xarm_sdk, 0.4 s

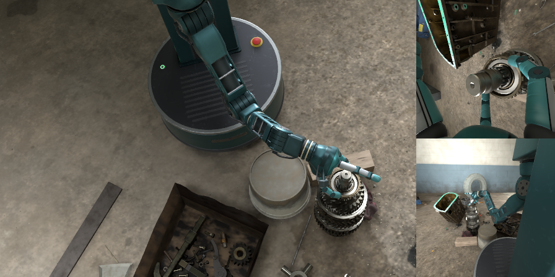R 622 327 459, 42 55 -72, -43 -57 -70, 129, tips 0 -112 137, 47 27 156, -46 26 154. Camera 1080 77 1909, -43 -8 -90, 19 97 -18
arm.set_servo_cartesian([621.6, 326.8, 458.6, -135.8, -0.2, -37.3])
arm.set_gripper_position(744)
arm.move_thumb(0.0, -111.7, 136.5)
arm.move_index(47.3, 27.3, 155.5)
arm.move_middle(-45.6, 26.4, 154.3)

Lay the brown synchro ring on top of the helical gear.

arm.set_servo_cartesian([621.8, 326.8, 449.4, -135.8, -0.3, -37.3])
arm.set_gripper_position(655)
arm.move_index(27.2, 15.9, 153.3)
arm.move_middle(-26.9, 15.9, 151.3)
